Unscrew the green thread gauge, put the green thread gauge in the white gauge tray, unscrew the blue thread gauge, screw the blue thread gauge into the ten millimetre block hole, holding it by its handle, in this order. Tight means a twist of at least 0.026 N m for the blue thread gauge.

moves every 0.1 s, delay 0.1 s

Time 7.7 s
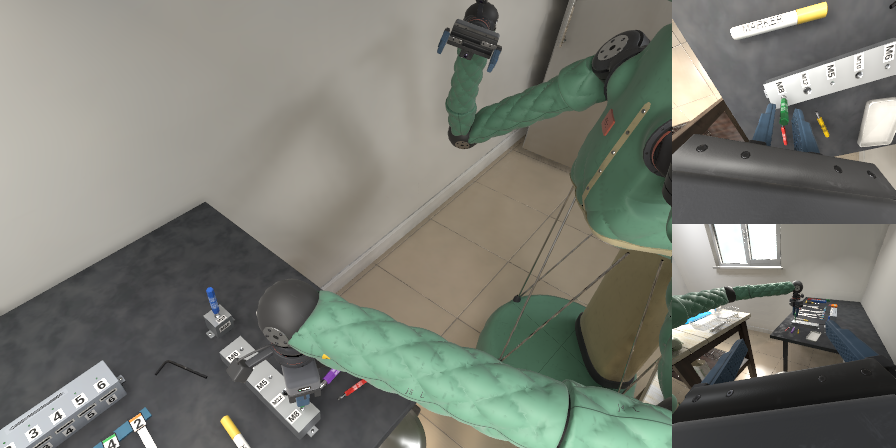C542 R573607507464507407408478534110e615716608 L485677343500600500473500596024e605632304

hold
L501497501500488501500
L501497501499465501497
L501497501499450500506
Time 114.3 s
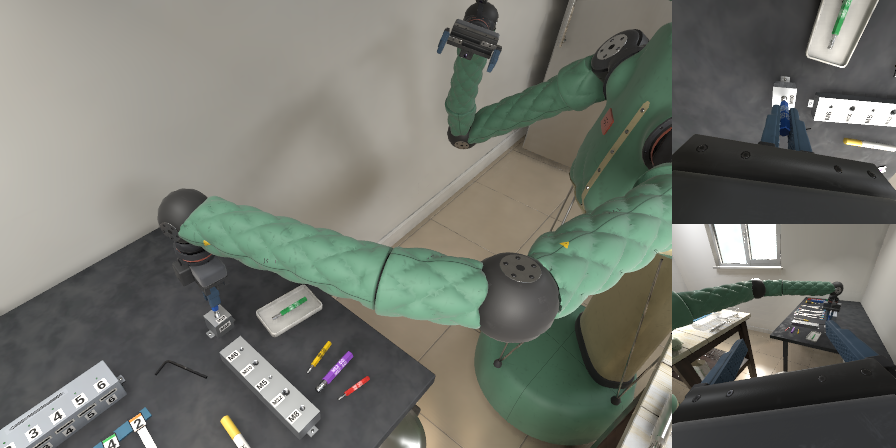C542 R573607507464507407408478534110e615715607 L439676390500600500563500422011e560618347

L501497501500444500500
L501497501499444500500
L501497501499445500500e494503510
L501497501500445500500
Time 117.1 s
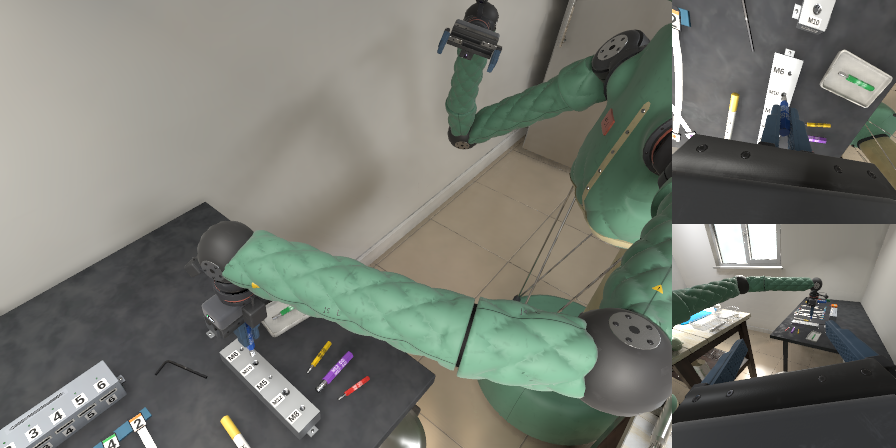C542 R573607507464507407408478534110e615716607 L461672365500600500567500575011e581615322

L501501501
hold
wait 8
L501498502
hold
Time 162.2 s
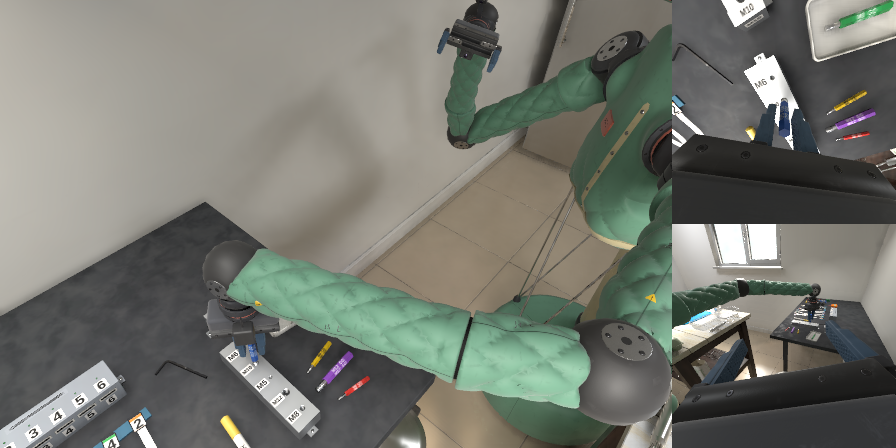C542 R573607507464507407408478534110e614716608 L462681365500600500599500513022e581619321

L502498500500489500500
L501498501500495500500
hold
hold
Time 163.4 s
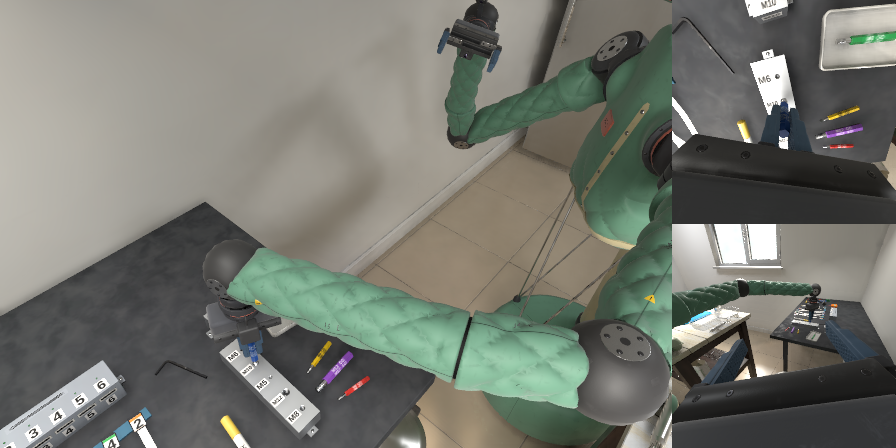C542 R573607507464507407408478534110e614716608 L462681365500600500594500534011e581620321

L501498500500552500500e494500506
L501498500500552500500
L501498500500553500500
L501498500500553500500e493502506
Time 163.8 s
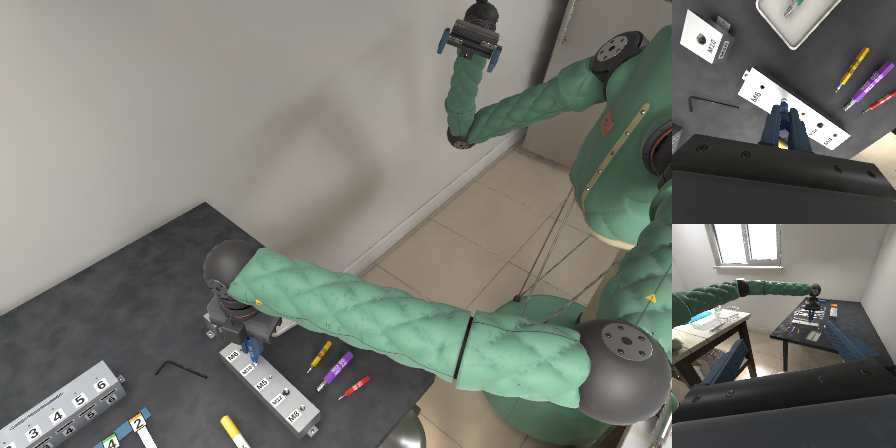C542 R573607507464507407408478534110e614716608 L462681365500600500593500464011e581619321

L501498500500552500500
L500498501500553500500
L500498501500553500500e494504506
L500498501500553500500
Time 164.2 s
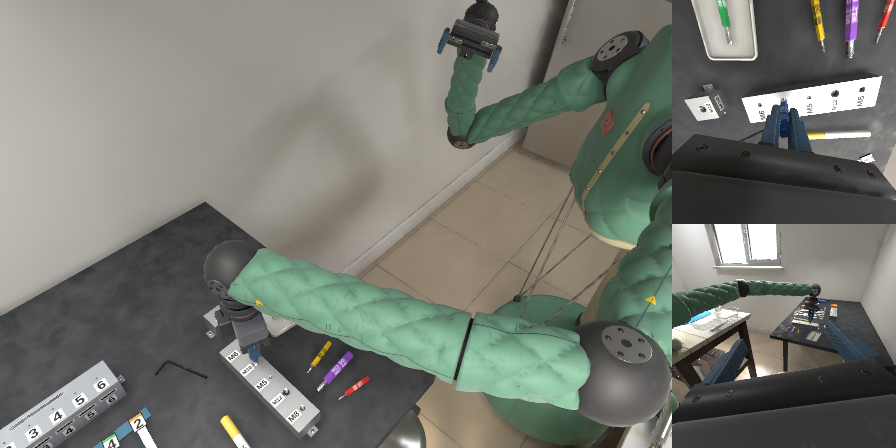C542 R573607507464507407408478534110e614716607 L462681365500600500532500405011e581620321

L500498501500552500500e492501507
L500498501500552500500
L500498501500553500500
L500498501500552500500e494502506
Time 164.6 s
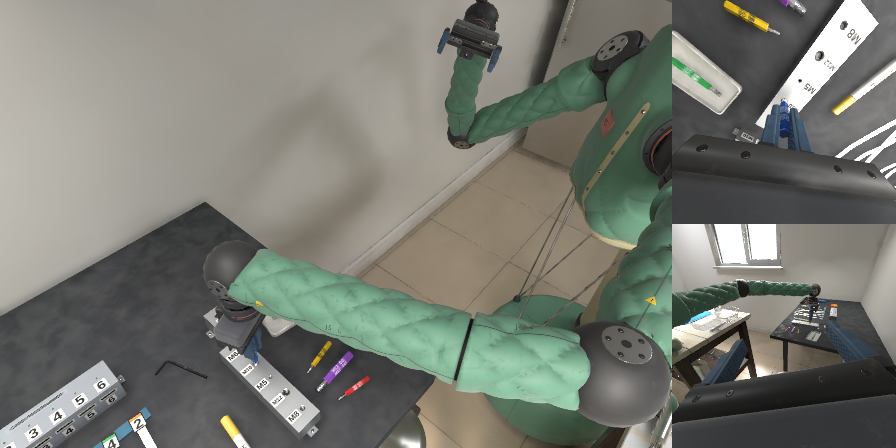C542 R573607507464507407408478534110e614716608 L462681365500600500456500410011e581620321

L501497501500552500500
L501497502500552500500
L501497502500553500500e494501506
L501497502500552500500
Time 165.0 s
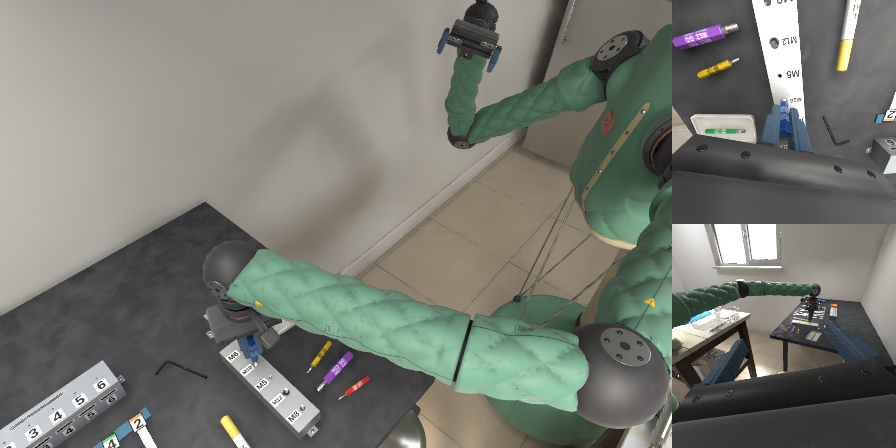C542 R573607507464507407408478534110e614716608 L462681365500600500405500467011e581621321

L501497502500552500500
L501497502500551500500e494502506
L501497502500553500500
L501497502500553500500
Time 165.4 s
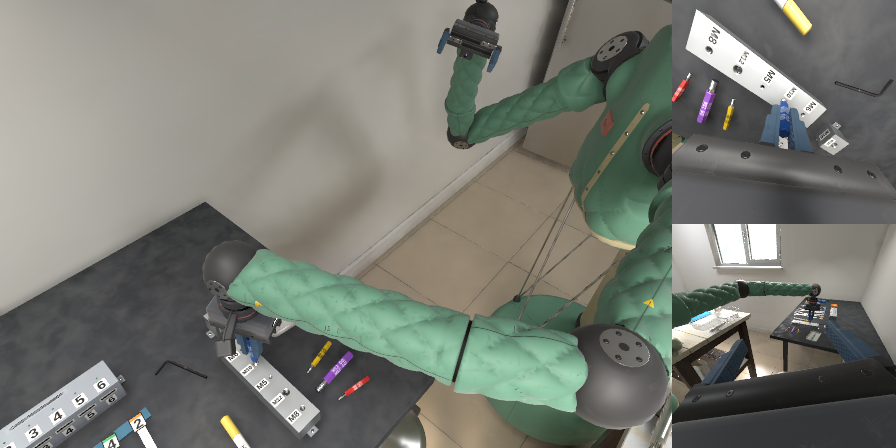C542 R573607507464507407408478534110e614716608 L462681365500600500410500543011e581621321

L501497502500551500500e494502506
L502497502500543500500
L502498501500533500500
L502497501500524500500
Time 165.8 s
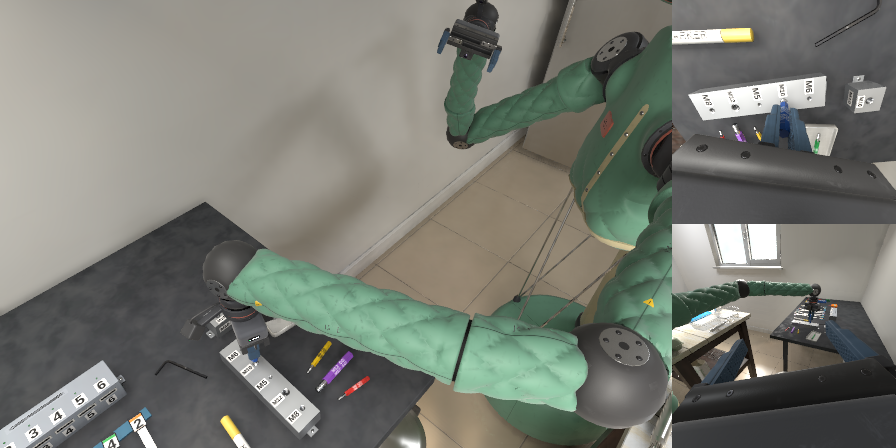C542 R573607507464507407408478534110e613716608 L461681365500600500463500593011e581621321

L502497501500517500500
L502497501500513500500
L502497501500510500500
L502497501500508500500
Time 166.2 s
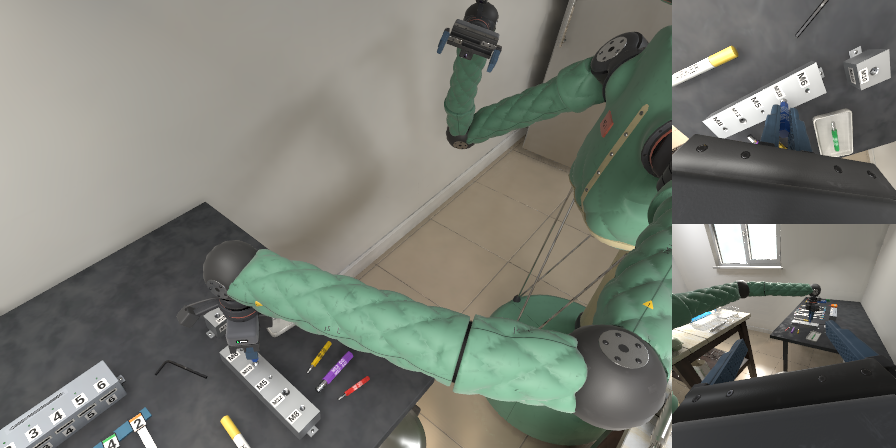C542 R573607507464507407408478534110e613716608 L461681365500600500489500599011e581622321

L502497501500507500500e493500506
L502497501500505500500
hold
hold
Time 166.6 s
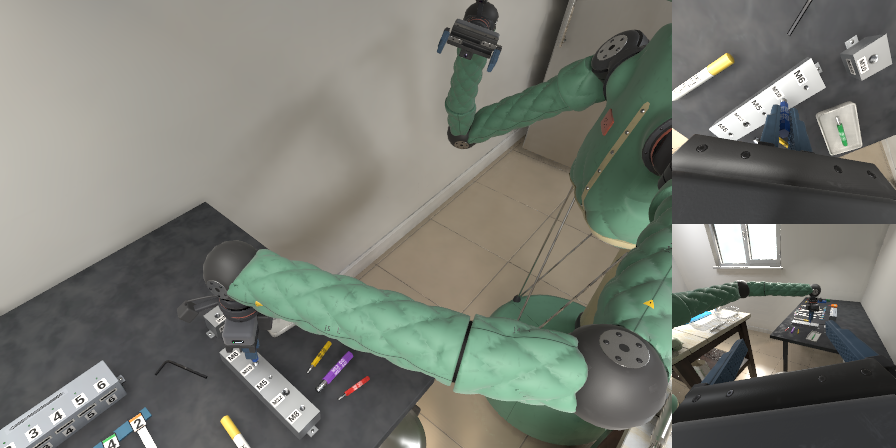C542 R573607507464507407408478534110e615715608 L462681365500600500501500600012e582621321

hold
L501497501500500500516
hold
hold
hold
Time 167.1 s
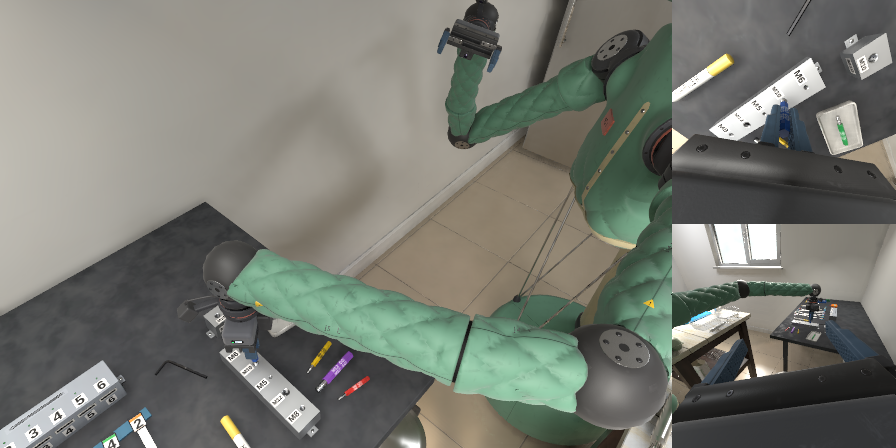C542 R573607507464507407408478534110e615715608 L462681365500600500502500600011e581621321

hold
L501496501
L502491501
L502482501
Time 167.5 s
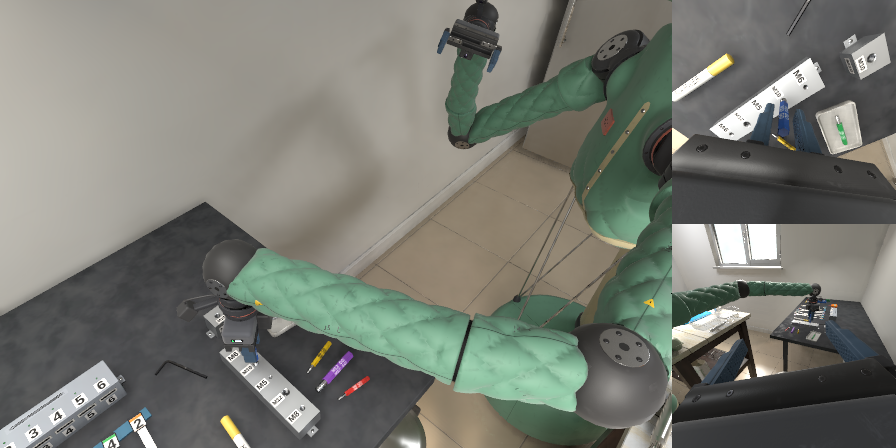C542 R573607507464507407408478534110e615715607 L461680365500600500502500600027e581621321

L502473500500500500503
L502463501500500501500
L505456502499500502522e496486504
L516457505497500507500e511486492
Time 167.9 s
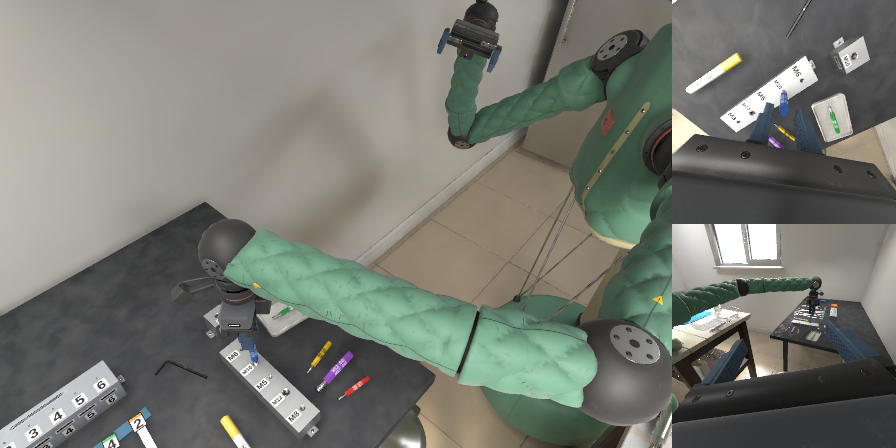C542 R573607507464507407408478534110e615715608 L462668365499600500502500600040e582618321

L528460509496500514522e527490479
L537468510495500519500
L539475511495500520517
L536481510495500518500
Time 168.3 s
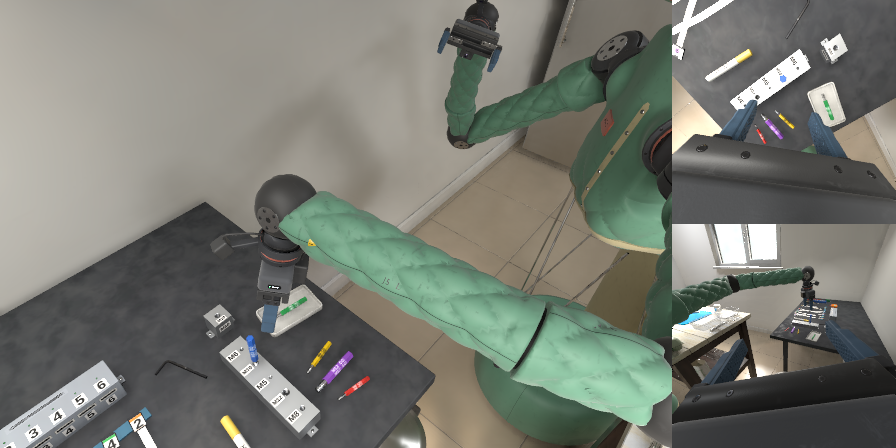C542 R573607507464507407408478534110e614715608 L474653368477597494501507600082e595613311

L530485510496500515509
L524488509497500512500
L520489507497500509503
L514492504498500506500
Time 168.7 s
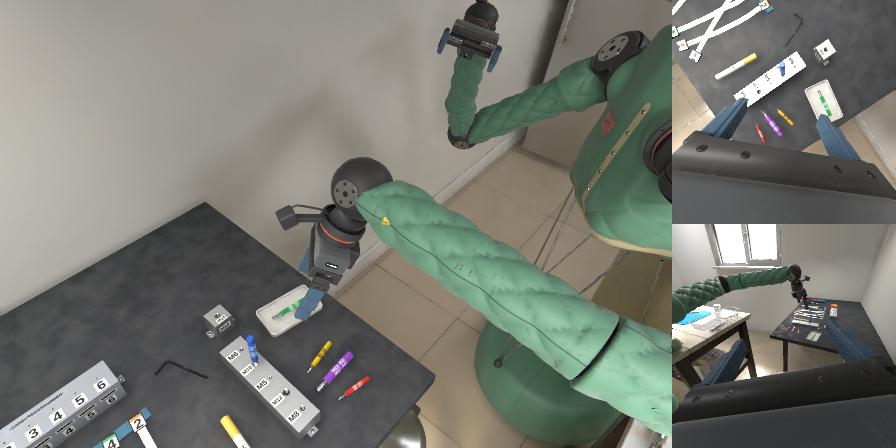C542 R573607507464507407408478534110e614716607 L486647372456589489499512599100e609615302

L509494503499500504500
L505496502
L503497501500500501500
hold
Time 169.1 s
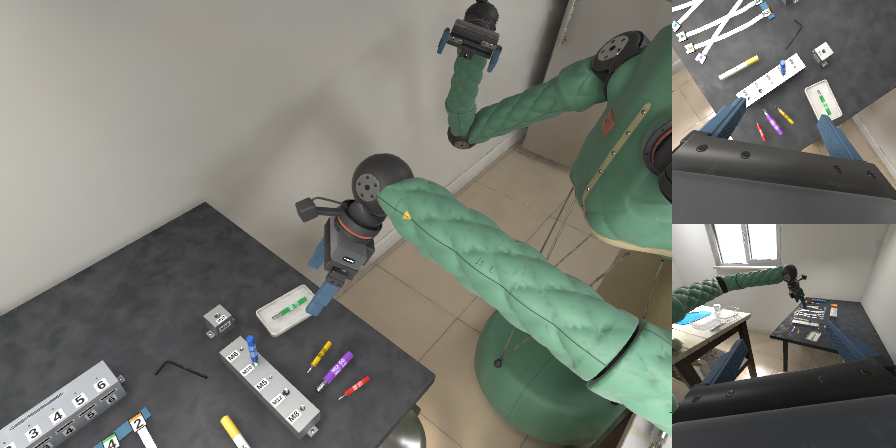C542 R573607507464507407408478534110e614716607 L489645372452587487498514599100e613616300

hold
hold
hold
hold
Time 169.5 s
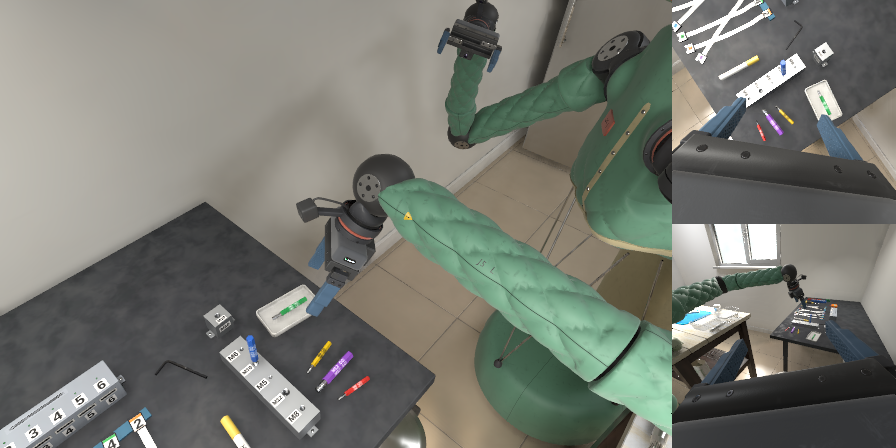C542 R573607507464507407408478534110e614716607 L490645372451586487498514599100e613616300

hold
hold
hold
hold
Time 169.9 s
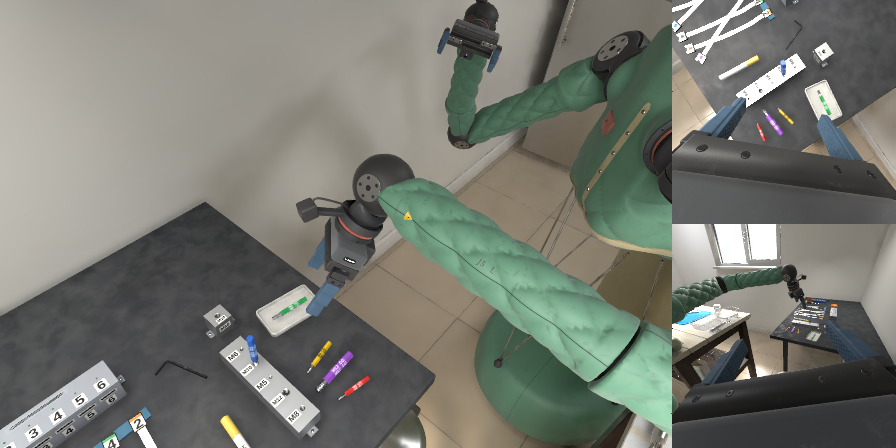C542 R573607507464507407408478534110e614716607 L490645372451586487498514599100e613616300

done
